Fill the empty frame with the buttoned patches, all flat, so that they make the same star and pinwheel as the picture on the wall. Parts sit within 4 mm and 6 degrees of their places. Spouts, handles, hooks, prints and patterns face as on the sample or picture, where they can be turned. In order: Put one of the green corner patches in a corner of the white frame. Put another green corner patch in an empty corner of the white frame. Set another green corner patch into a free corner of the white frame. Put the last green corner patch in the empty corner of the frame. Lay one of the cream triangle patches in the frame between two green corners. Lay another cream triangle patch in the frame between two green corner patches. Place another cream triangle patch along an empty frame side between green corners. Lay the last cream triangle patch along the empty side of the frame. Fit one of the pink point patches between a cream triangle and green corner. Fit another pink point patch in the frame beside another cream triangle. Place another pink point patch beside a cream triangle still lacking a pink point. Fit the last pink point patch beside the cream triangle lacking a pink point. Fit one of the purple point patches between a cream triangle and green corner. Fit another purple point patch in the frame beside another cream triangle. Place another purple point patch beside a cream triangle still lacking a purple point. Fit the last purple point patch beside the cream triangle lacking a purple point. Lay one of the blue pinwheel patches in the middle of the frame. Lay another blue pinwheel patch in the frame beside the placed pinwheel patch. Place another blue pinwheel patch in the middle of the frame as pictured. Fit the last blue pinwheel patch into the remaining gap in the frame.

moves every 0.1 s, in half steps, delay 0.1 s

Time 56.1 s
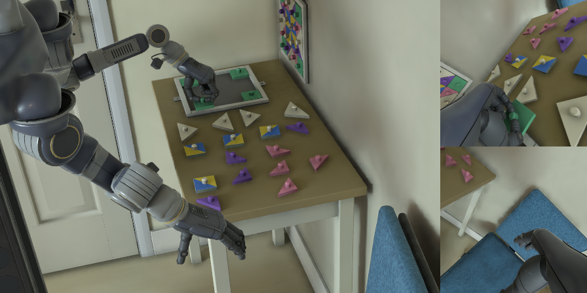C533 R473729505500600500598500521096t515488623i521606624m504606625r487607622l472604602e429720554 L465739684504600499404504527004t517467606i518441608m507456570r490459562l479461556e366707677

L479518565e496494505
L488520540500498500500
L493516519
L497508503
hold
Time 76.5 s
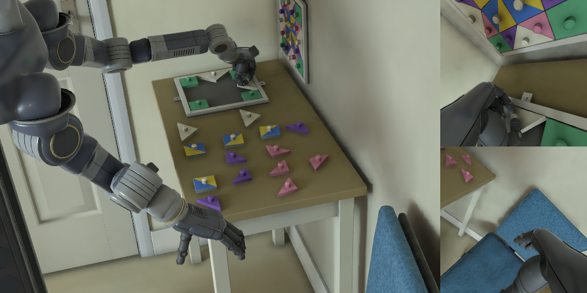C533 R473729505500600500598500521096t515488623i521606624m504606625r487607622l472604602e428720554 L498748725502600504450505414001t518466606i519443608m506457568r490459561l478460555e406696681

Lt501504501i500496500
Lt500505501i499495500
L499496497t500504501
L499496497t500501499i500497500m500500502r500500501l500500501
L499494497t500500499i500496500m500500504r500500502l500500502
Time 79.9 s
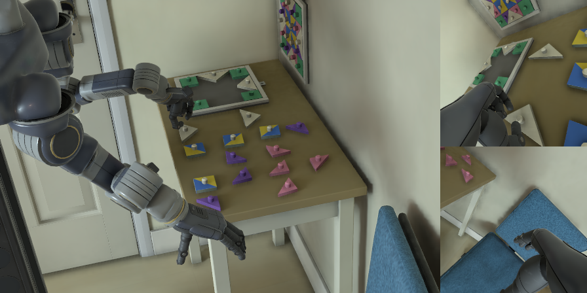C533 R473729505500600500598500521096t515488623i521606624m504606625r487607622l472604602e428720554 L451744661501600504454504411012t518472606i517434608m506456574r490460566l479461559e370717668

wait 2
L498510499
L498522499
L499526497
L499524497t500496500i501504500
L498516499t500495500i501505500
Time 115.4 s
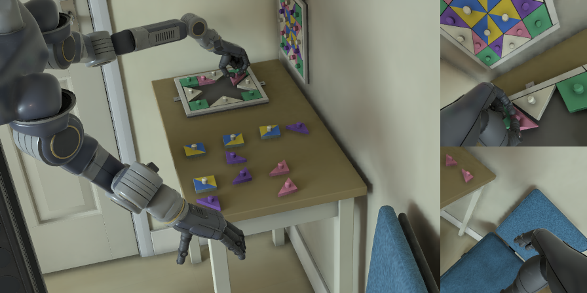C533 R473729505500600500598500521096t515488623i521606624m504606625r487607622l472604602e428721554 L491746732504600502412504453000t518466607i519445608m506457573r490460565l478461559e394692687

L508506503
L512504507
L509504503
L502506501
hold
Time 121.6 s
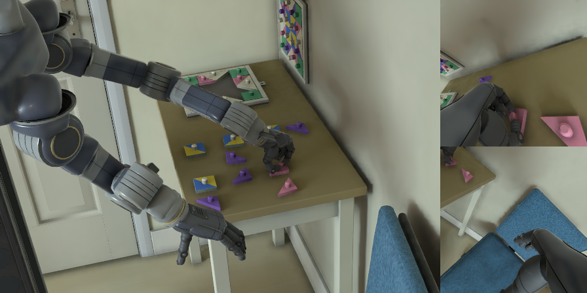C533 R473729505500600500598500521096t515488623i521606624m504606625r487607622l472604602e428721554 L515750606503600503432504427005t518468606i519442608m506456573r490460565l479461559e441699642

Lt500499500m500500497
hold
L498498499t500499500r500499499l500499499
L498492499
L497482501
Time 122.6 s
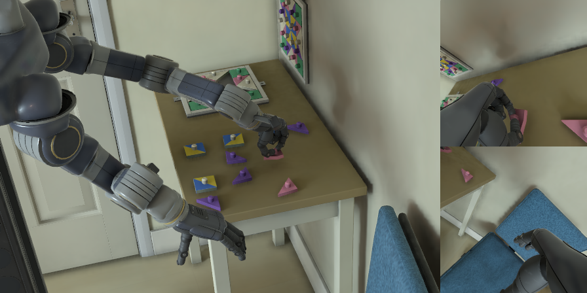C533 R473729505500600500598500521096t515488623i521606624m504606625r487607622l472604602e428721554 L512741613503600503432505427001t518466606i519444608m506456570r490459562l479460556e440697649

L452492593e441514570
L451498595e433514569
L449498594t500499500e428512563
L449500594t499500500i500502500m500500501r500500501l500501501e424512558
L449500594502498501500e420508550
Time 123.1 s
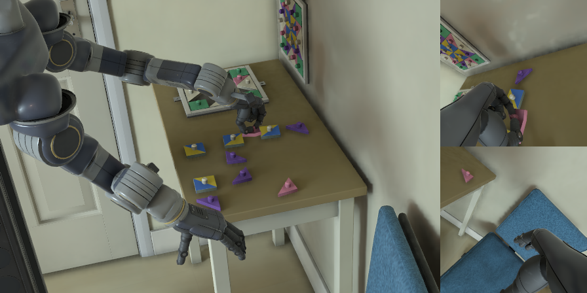C533 R473729505500600500598500521096t515488623i521606624m504606625r487607622l472604602e428721554 L499739639503600503433505426001t518466606i519444608m506456570r490459562l479460556e423700668

L451498595i500501500m500500502r500501501l500500501e421504544
L451498595499498502500t501500500r500501501l500500501e418502539
L449500594499498502500r500500501e416500533
L450498592500498500500m500500501e416498527
L452498593r500500501l501500501e418496521
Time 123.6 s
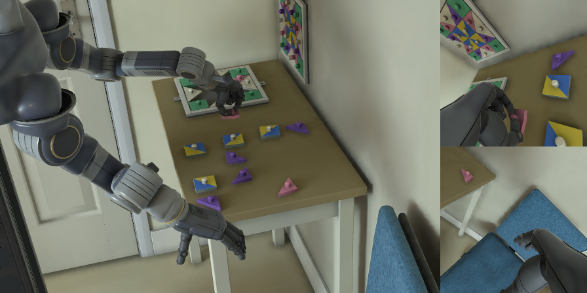C533 R473729505500600500598500521096t515488623i521606624m504606625r487607622l472604602e428721554 L485739665503600503434504425001t518466607i519444608m506457572r490460564l478461557e400702680

L451498595m500500501e420492516
L449498594500498500500e424490511
L450498592t499500500e430490507
L452500593e435488504
L452504591e441488500
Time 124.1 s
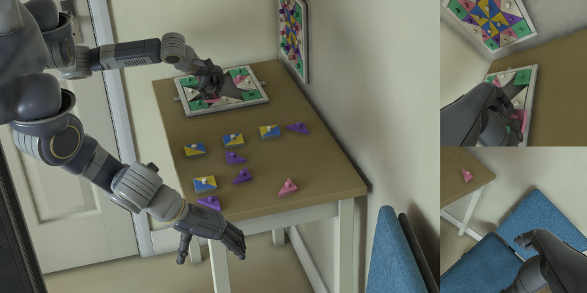C533 R473729505500600500598500521096t515488623i521606624m504606625r487607622l472604602e428721554 L472739691503600503435504424001t518467607i519444608m506457572r491460565l479461558e377700684

L457510578502498501500e452494498
L465516562m500500501e466498494
L480520537e481502495
L489516517
L496508505
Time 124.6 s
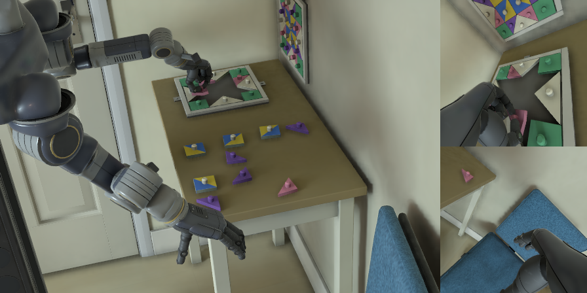C533 R473729505500600500598500521096t515488623i521606624m504606625r487607622l472604602e428721554 L463743708502600503435504424001t517467607i519444608m507457573r491460565l479461558e366698683

L498500499
hold
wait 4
L501498496
hold
hold
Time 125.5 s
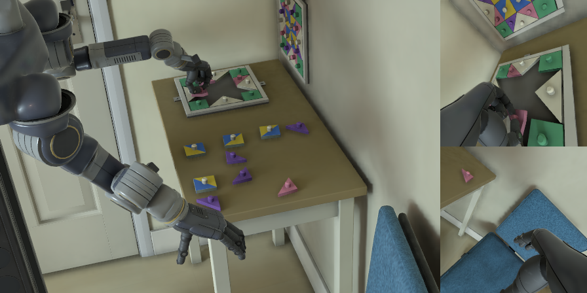C533 R473729505500600500598500521096t515488623i521606624m504606625r487607622l472604602e428721554 L463744709502600504435504424001t517467607i519444608m507457573r491460565l479461558e365699683

hold
L499504497
L499512497
L499514497
L497512497
L488508493
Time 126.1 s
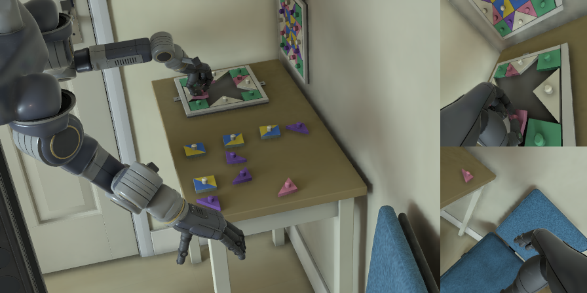C533 R473729505500600500598500521096t515488623i521606624m504606625r487607622l472604602e428721554 L463746708502600504435504424001t517467607i519444608m507457573r491460565l479461558e366700682

L478504490
L484504492
L493506495
hold
L499500497t500501500i500499500
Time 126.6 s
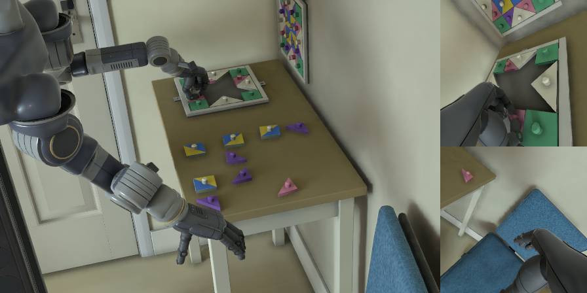C533 R473729505500600500598500521096t515488623i521606624m504606625r487607622l472604602e428721554 L460748707503600504435505424001t517467607i519444608m507457573r491460565l479461558e363702680

Lt500503500i500498500
Lt500504501i499496500
Lt500505501i499495500
Lt500503500i499493500r500500501
Lt500500499m500500501l500500501
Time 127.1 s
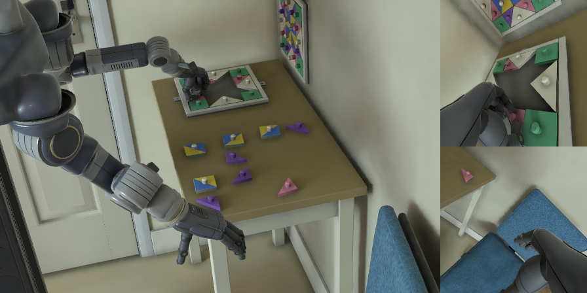C533 R473729505500600500598500521096t515488623i521606624m504606625r487607622l472604602e428721554 L460748707502600504435504424008t517471607i518440608m506457573r491460565l479461558e363702680

L499494497t500500499i499496499
L499482496i500498500
L504470489501504498500i500499500e502484511
L511460474500508500500
L521458454500512500500
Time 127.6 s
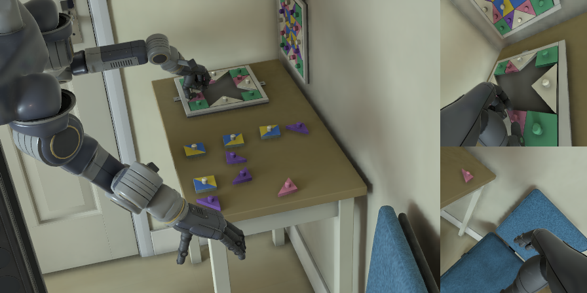C533 R473729505500600500598500521096t515488623i521606624m504606625r487607622l472604602e428721554 L461745706503600504434505425012t517472606i517434608m507457574r491460565l479461559e363700681

L531468431500518500500
L540482412500520500500e535498508
L543492403500520500500e544502507
L544498401500522500500e552506504
L545500399500522500500e557508501
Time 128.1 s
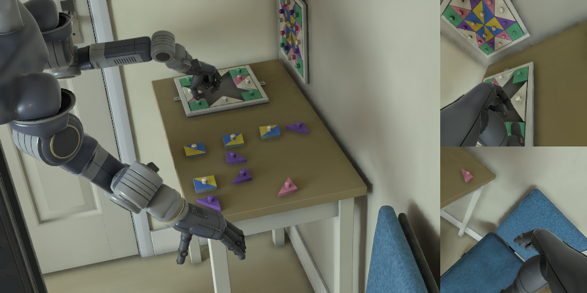C533 R473729505500600500598500521096t515488623i521606624m504606625r487607622l472604602e428721554 L470739687503600503423505436012t517472606i517434608m507457574r491460565l479461559e371699684

L547498400500522500500e564506500
L545498399498522499500e567506497
L544498401498520499500e570504493
L546498402500520500500e574502490
L546498402501522498500e578500485
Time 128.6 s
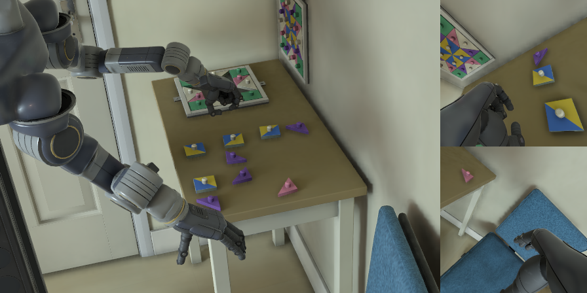C533 R473729505500600500598500521096t515488623i521606624m504606625r487607622l472604602e428721554 L483739660504600502412504453012t517472606i517434608m507457574r491460565l479461559e388700683

L544498401501522498500e577500481
L544498401500520500500e579496475
L546498402500520500500e579494469
L546500402498522499500e576494466
L544500401498522499500e574492461
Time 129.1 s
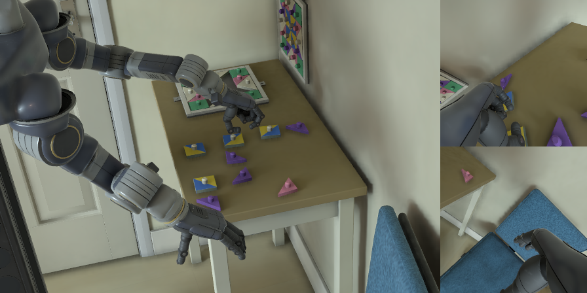C533 R473729505500600500598500521096t515488623i521606624m504606625r487607622l472604602e428721554 L496739633504600502404504471012t517472606i517434608m507457574r491460565l479461559e410700677

L546498402501520498500e573488456
L544498401501520498500e571486451
L544498401498522499500e566486447
L546498402498522499500e564484440
L543502405501520498500e556486439
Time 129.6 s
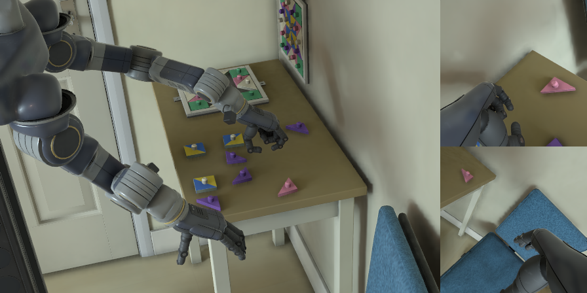C533 R473729505500600500598500521096t515488623i521606624m504606625r487607622l472604602e428721554 L509739606504600500400504492012t517472606i517434608m507457574r491460565l479461559e430696665

L539512414501520498500e547490440
L531518431498518499500e533494450
L519522458499512497500
L509518482499506497500
L500510494
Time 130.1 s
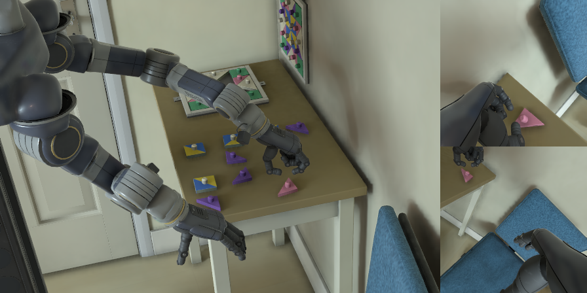C533 R473729505500600500598500521096t515488623i521606624m504606625r487607622l472604602e428721554 L519742585504600500400504508012t517472606i517434608m507457574r491460565l479461559e441694650

L498502499
hold
hold
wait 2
L497500503
hold
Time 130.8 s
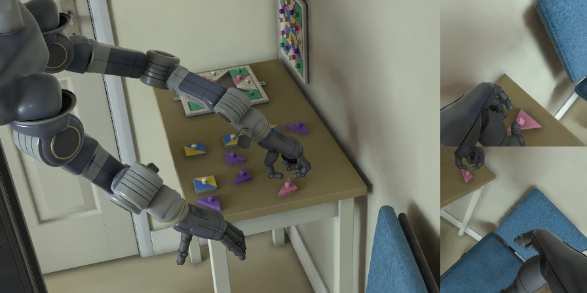C533 R473729505500600500598500521096t515488623i521606624m504606625r487607622l472604602e428721554 L519744585505600499401505509012t517472606i517434608m507457574r491460565l479461559e441694650

hold
hold
L497510501
L497522501
L497526501
L498522499500502500500t500496500i500504500
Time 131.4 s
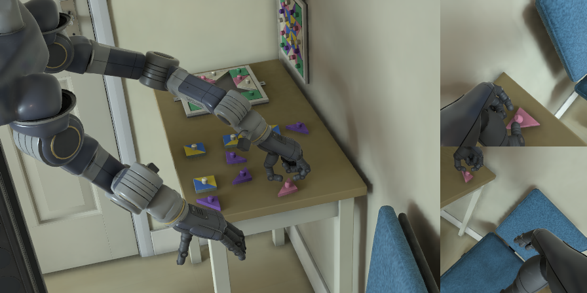C533 R473729505500600500598500521096t515488623i521606624m504606625r487607622l472604602e428721554 L519747585504600499401504509012t517472606i517434608m507457574r491460565l479461559e440696650

L498514499t500495500i500505500
L498506499i501505500
Li501505500
Lt500499500
Lt500498500
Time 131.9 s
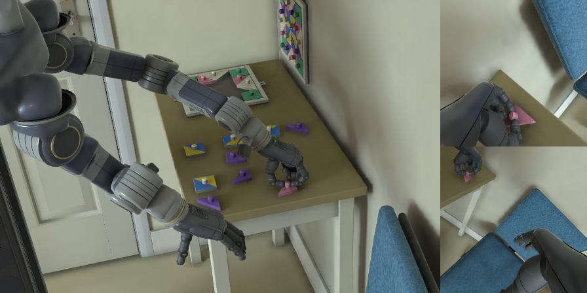C533 R473729505500600500598500521096t515488623i521606624m504606625r487607622l472604602e428721554 L519750585504600499401504510004t517467606i518440608m507457574r491460565l479461559e440697649

Lt501501499i500501499
Lt501501499i500502499m500500498r500500499l500500499
Lt500499500i500503499m500500497r499500498l500500498
Lt500499500r499500497l500500498
Lm500500498l500500498
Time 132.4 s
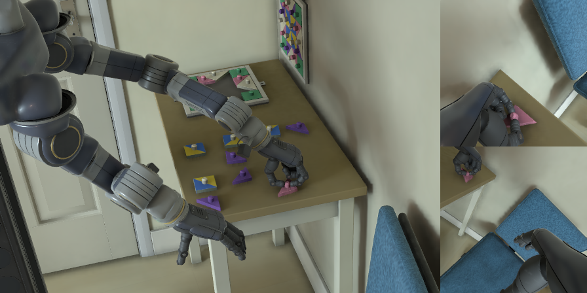C533 R473729505500600500598500521096t515488623i521606624m504606625r487607622l472604602e428721554 L519750585504600499401504510003t518468606i518442608m507457572r490460564l479461558e440697649

Lt500499499m500500498
L497492501t500499500r500499499
L497482503
L496468511500496500500t500499500i500502500
L492456523500492500500e501482520
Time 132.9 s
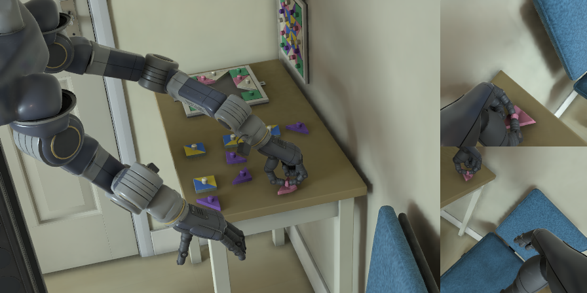C533 R473729505500600500598500521096t515488623i521606624m504606625r487607622l472604602e428721554 L519748585504600499401504510001t518466606i519444607m507457570r490459562l478461556e440697650

L485454548500484500500t500499500e492484533
L479462575502478501500i500502499e477492545
L475478593500472500500e465504549
L473492599500468500500m500500501r500500501e458512546
L472500601500466500500l501500501e457514542
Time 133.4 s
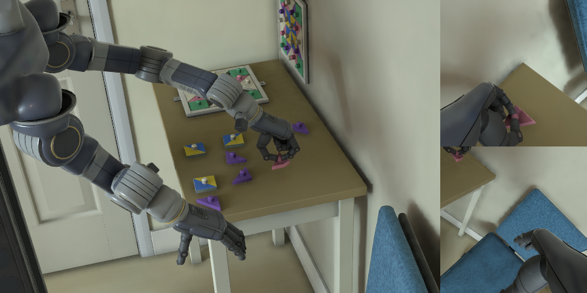C533 R473729505500600500598500521096t515488623i521606624m504606625r487607622l472604602e428721554 L515739601505600500400505493000t518466606i519444608m507457570r490459562l478461556e435695660

L474500601502466501500i500501500m500500502e456510539
L472500601502466501500r500500501e456510535
L472498601500466500500l500500501e456508533
L472500601500466500500m500499501r500501501e457508531
L472500601502466501500e458506527
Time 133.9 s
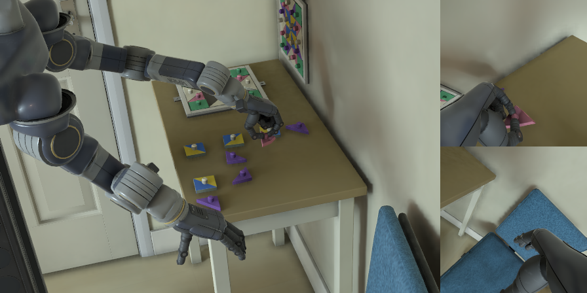C533 R473729505500600500598500521096t515488623i521606624m504606625r487607622l472604602e428721554 L508739629505600501408505461000t518466606i518444608m507457571r490459563l479461557e422698671

L472498601501468503500r500500501l500500501e460504524
L472498601500468500500m499500501e458504521
L472498601500466500500e461502520
L472498601502466501500e467500516
L474498601502466501500t499500500e471498515
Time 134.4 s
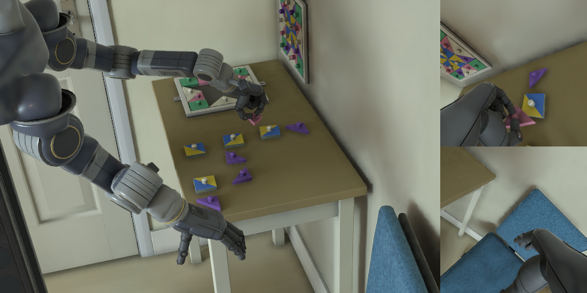C533 R473729505500600500598500521096t515488623i521606624m504606625r487607622l472604602e428721554 L500739657504600502425504434001t518466606i519444608m506456573r490459565l478461559e410699677

L474500601500466500500e474498514
L475498599500466500500e477498511
L473498599502466501500t501500500e481496510
L472500601502468501500e484494509
L473502599500468500500e488494509
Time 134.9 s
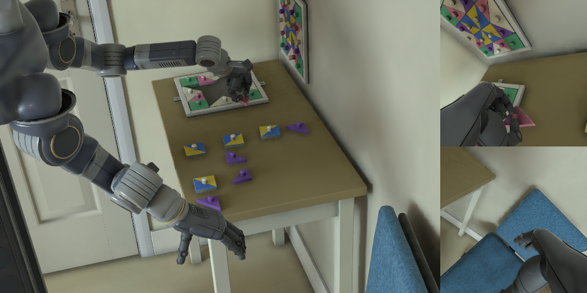C533 R473729505500600500598500521096t515488623i521606624m504606625r487607622l472604602e428721554 L493739685502600503449504414001t517466606i519444608m506457573r490459565l478461559e402699681

L476510585500468500500e497496503
L481518565502472501500e503500499
L488518538503478499500e508502496
L494516517501486498500
L498508506500494500500
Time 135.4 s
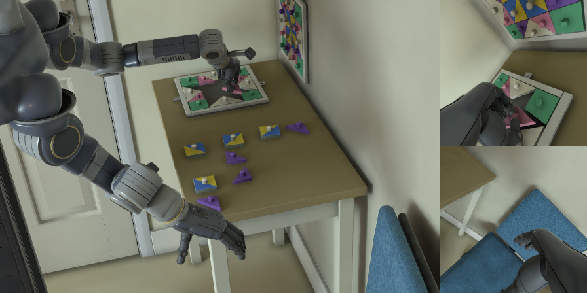C533 R473729505500600500598500521096t515488623i521606624m504606625r487607622l472604602e428721554 L488743706501600504474504403001t518466607i519444608m506457573r490459565l478461559e401698682

hold
L499498497
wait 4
L499498496
hold
hold
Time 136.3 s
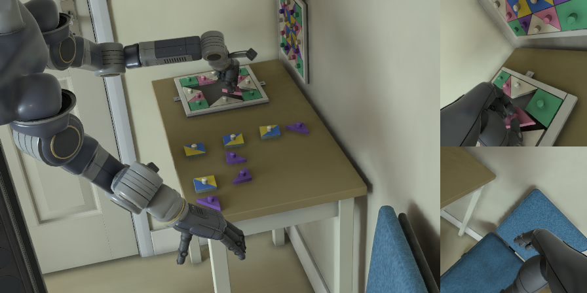C533 R473729505500600500598500521096t515488623i521606624m504606625r487607622l472604602e428721554 L488744706501600504477504403001t518466607i519444608m506457573r490459565l478461559e402699682

hold
L499504497
L499512497
L499514497
L499510497
L502504488
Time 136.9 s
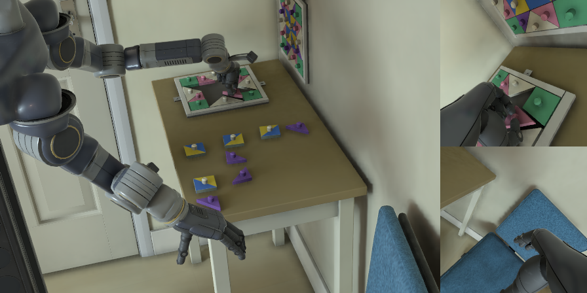C533 R473729505500600500598500521096t515488623i521606624m504606625r487607622l472604602e428721554 L488746706501600504477504403001t518466607i519444608m506457573r490459565l478461559e402700681

L505502481
L504506484
L501508492
L499504497i500501500
Lt500501500i500499500
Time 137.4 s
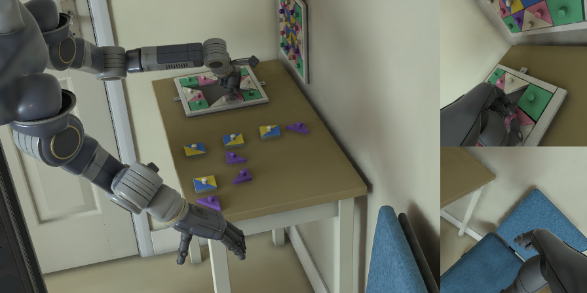C533 R473729505500600500598500521096t515488623i521606624m504606625r487607622l472604602e428721554 L489748704501600504477504403001t518466606i519444608m506457573r490459565l478461559e403701680

L498498499t500503501i500498500
Lt500504501i500496500
Lt500505500i499495500
Li499494500r500500501
L499498497t500500499m500500501l500500501
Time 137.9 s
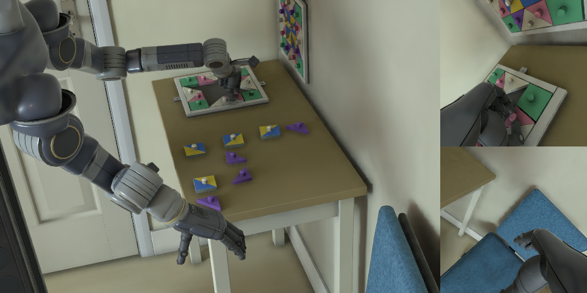C533 R473729505500600500598500521096t515488623i521606624m504606625r487607622l472604602e428721554 L489748704501600504477504403007t518470607i518440608m506456573r490459565l478461559e403701680

L499494497t499500500i499496500
L499484496
L500470487t500501500l501500500
L500458470502504501500e504486508
L499458451502508501500e504488506
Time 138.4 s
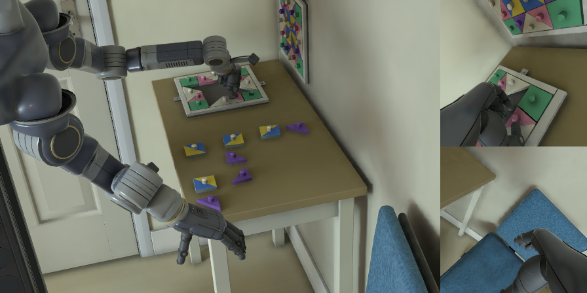C533 R473729505500600500598500521096t515488623i521606624m504606625r487607622l472604602e428721554 L489745703501600504477504403012t517472607i517434608m506456574r490459566l478461560e403700680

L499470427500510500500e507498498
L500484406500512500500e512508490
L500492400500512500500e518512485
L502496401500512500500e523512483
L502500401500512500500e526510480
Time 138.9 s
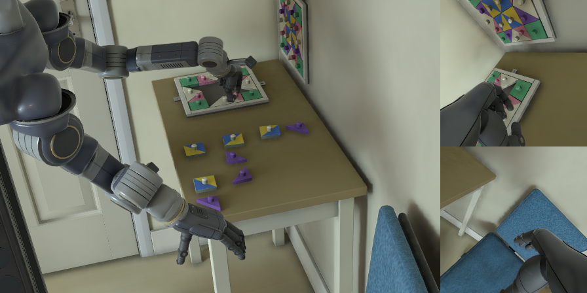C533 R473729505500600500598500521096t515488623i521606624m504606625r487607622l472604602e428721554 L489738682502600505468505406012t518472606i517434608m506456574r490459566l479461559e405700679

L502500401500514500500e529508479
L499498402499514502500e532508475
L499498402497512501500e537508473
L502500401498512499500e541506470
L502500401500512500500e542506466
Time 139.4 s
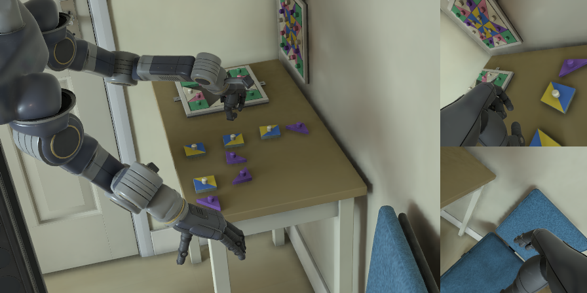C533 R473729505500600500598500521096t515488623i521606624m504606625r487607622l472604602e428721554 L490738655502600504456505410012t518472606i517434608m506456574r490459566l479461559e413703673

L501498403500512500500e543504462
L499498402500514500500e544502461
L499498402500514500500e545502457
L502500401500512500500e545500450
L501500403500512500500e544498448
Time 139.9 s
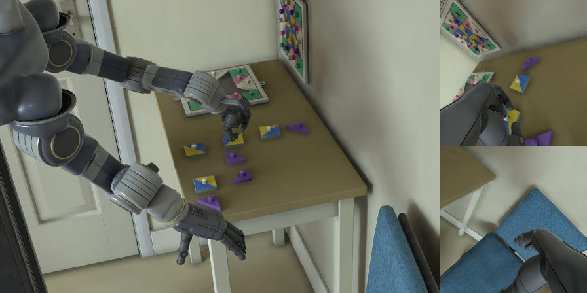C533 R473729505500600500598500521096t515488623i521606624m504606625r487607622l472604602e428721554 L490738628503600504446505416012t518472606i517434608m506456574r490459566l479461559e425704663

L500504404498512499500e540498447
L501512409498512499500
L501518422500510500500
L499522451500508500500
L498520476
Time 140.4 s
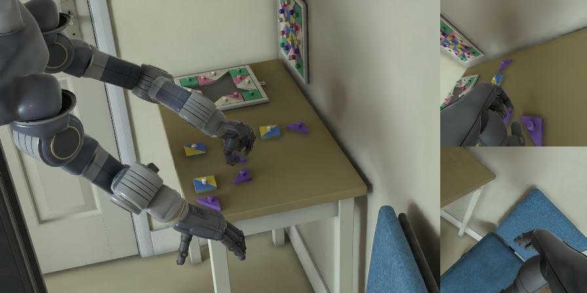C533 R473729505500600500598500521096t515488623i521606624m504606625r487607622l472604602e428721554 L491741603503600504437505422012t518472606i517434608m506456574r490459566l479461559e435704648

hold
hold
hold
hold
hold
hold
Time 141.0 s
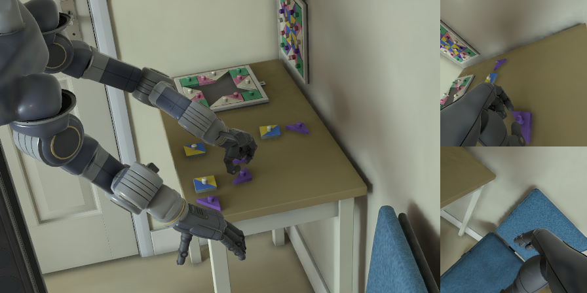C533 R473729505500600500598500521096t515488623i521606624m504606625r487607622l472604602e428721554 L491744600503600504436505424012t518472606i517434608m506456574r490459566l479461559e435705646

L497500501
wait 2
L497510501
L497522501
L497526501
L497524501t500496500i501505500
L497516501t500495500i501506500
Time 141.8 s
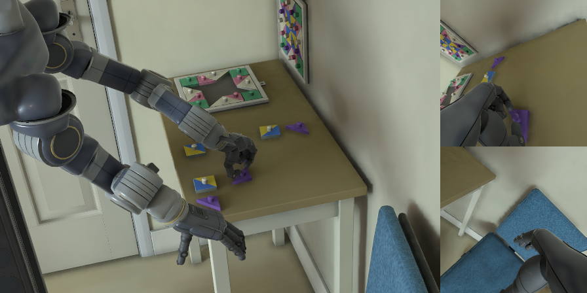C533 R473729505500600500598500521096t515488623i521606624m504606625r487607622l472604602e428721554 L491748601503600504436505424012t518472606i517434608m506456574r490459566l479461559e434707646

L498506499i501506499
Li500504499
L498500499t500498500
Lt500498500e503494503
Lt500499500
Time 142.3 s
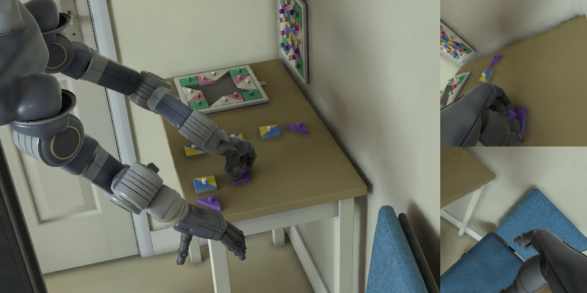C533 R473729505500600500598500521096t515488623i521606624m504606625r487607622l472604602e428721554 L491750601503600504436505424004t518467607i518441608m506456574r490459566l479461559e433708646

Lt500500499i500502499m500500499r500500499l500500499
Lt500501499m500500498r500500498l500500498
Lt500500499i500503499m500500497r500500497l500500498
Lt500499500l500500498
L498498499m500500498
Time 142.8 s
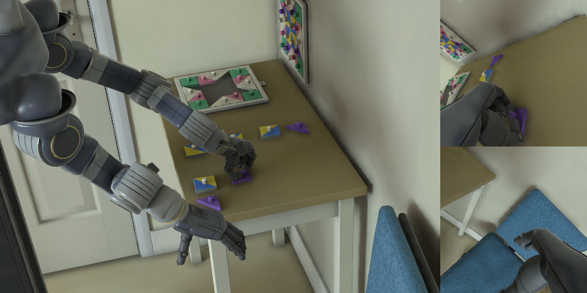C533 R473729505500600500598500521096t515488623i521606624m504606625r487607622l472604602e428721554 L491750601503600504436505424003t517467606i518442607m506457572r490459564l479461558e433707646

L498490499r500500499
L499482502
L498468512t500499500
L496456524i500501500
L495456549500502500500
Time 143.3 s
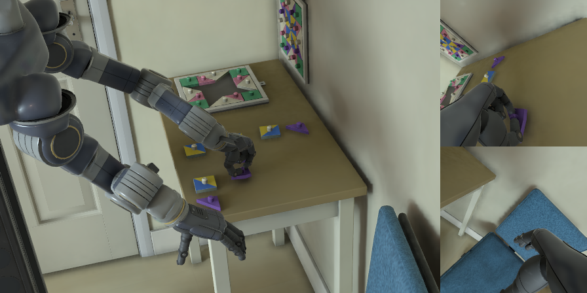C533 R473729505500600500598500521096t515488623i521606624m504606625r487607622l472604602e428721554 L491746602503600504436505424002t517466606i519443607m506457570r490460562l478461556e434706647

L493462578t500498499i500502500e473486563
L491476595e459490572
L491492601e447496570
L491500603499502502500e436500566
L492500605t500499500e433496561
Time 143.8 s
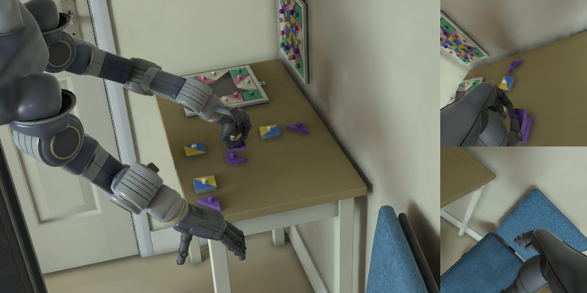C533 R473729505500600500598500521096t515488623i521606624m504606625r487607622l472604602e428721554 L489739623503600503435505424000t517466606i519444608m506457570r490460562l478461556e425704663

L491498603m500500501e434494555
L491498603501502498500r500500501e434492548
L492498604m500500502l501500501e434492542
L491498603i500501500e437490535
L491498603r500500501l500500501e440488530
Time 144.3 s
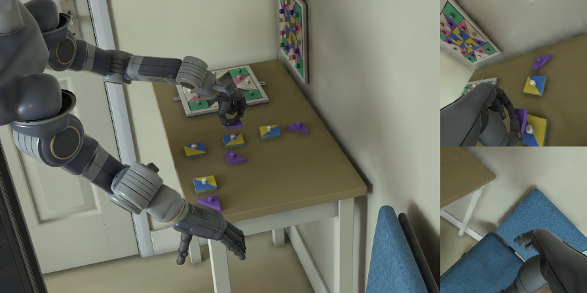C533 R473729505500600500598500521096t515488623i521606624m504606625r487607622l472604602e428721554 L487739651503600503433504425000t517466606i519444608m506457570r490460563l479461557e406702677

L491500603500502500500m500500501r500500501l500500501e444486525
L492498604r500500501e449486522
L493498602t501500500m500500501r500500501e457486519
L491498601t501500500e463486514
L491498603503502499500t500499500m500499501e467482514
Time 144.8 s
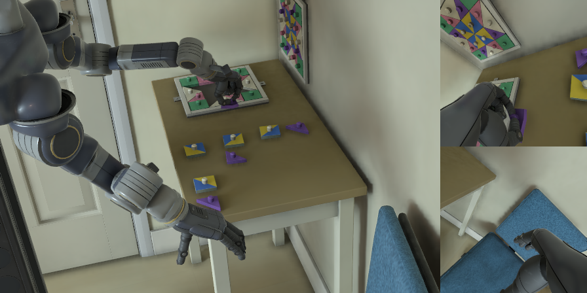C533 R473729505500600500598500521096t515488623i521606624m504606625r487607622l472604602e428721554 L485739680503600503433504426000t518466606i518444608m506457572r490460564l479461558e391699684

L491498603t499500500
L491498601500502500500l500500501
L492498599e488482510
L491498601e494478511
L491498601e498480510
